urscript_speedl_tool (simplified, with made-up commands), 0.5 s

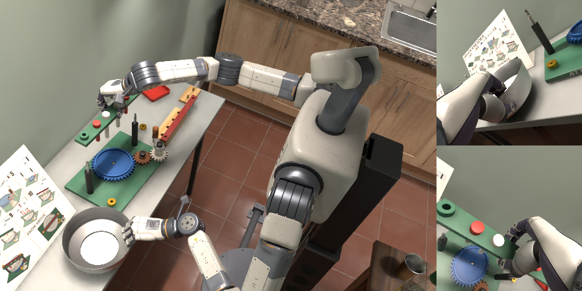R -184 920 922, -2 100 2, -90 -3 44, 35, tips 15 22 124, 24 72 125, 6 72 125, -10 43 56, -22 42 51. L -79 1168 627, -45 89 2, 89 45 -4, 0, tips 16 -43 123, 19 -57 125, 4 -51 124, -12 -50 121, -28 -53 109. Base. Camera 1227, 13 74 66, 99 -17 0

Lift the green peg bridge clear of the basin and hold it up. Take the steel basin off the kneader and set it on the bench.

right: speedl(in_tool([0.000, 0.000, 0.000, 0.00, 0.00, 0.00]), a=5)
right: rq_move(201)
right: set_thumb([0.000, 0.000, 0.000])
right: set_index([0.000, 0.000, 0.000])
right: set_middle([0.000, 0.000, 0.000])
right: set_ring([0.000, 0.000, 0.000])
right: set_little([0.000, 0.000, 0.000])
left: speedl(in_tool([0.000, 0.000, 0.000, 0.00, 0.00, 0.00]), a=5)
left: rq_move(220)
left: set_thumb([0.005, 0.068, 0.025])
left: set_index([0.003, -0.052, 0.018])
left: set_middle([-0.002, -0.030, 0.006])
left: set_ring([-0.002, -0.034, 0.005])
left: set_little([0.001, -0.021, 0.001])
set_base([0.000, 0.000, 0.000])
